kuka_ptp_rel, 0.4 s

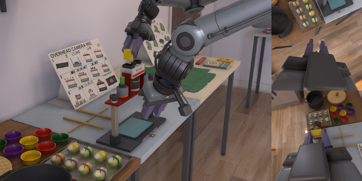R joints 58 38 -63 105 -54 -11 69, 517 2 1140, 25 70 -67, 94 -34 0, 33. L joints 39 100 -67 116 -35 16 55, 376 422 1076, 33 -46 -83, -81 -58 0, 25. Torso joints 577. Base. Camera 266 1311 1480, 16 -92 -35, -99 -17 0

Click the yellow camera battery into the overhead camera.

R: PTP_REL {A1 -0.89, A2 -0.33, A3 -0.41, A4 -0.43, A5 1.00, A6 -0.90, A7 -0.65}
R: GRIP(21.8)
